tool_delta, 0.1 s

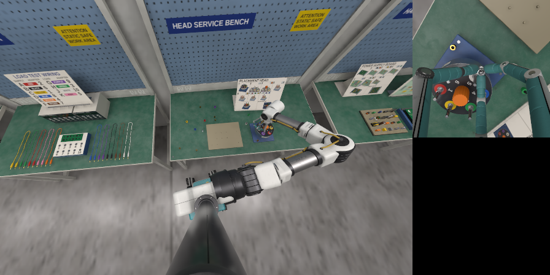R 415 1017 480, -3 100 2, -24 -3 97, 8, tips 0 -11 199, 10 6 199, -7 4 199. Base. Camera 1180, 0 93 36, 100 1 0

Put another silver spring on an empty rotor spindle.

R460511505500500499492t500504499i492495497m506497498 B500500500
